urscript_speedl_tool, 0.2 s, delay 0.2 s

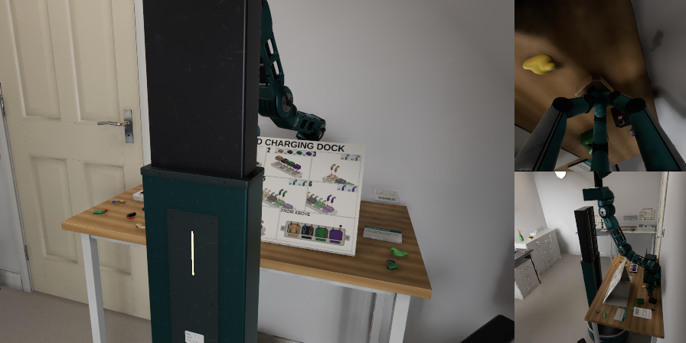R 180 406 1208, 19 98 4, 95 -19 26, 0, tips 0 -7 152, 6 4 152, -6 3 153. Base. Camera 446, 1 27 96, 100 -3 0

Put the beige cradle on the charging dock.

speedl(in_tool([-0.001, 0.009, -0.044, 0.00, 0.00, 0.00]), a=5)
rq_move(246)
set_thumb([0.000, 0.000, 0.000])
set_index([0.000, 0.000, 0.000])
set_middle([0.000, 0.000, 0.000])
set_base([0.000, 0.000, 0.00])
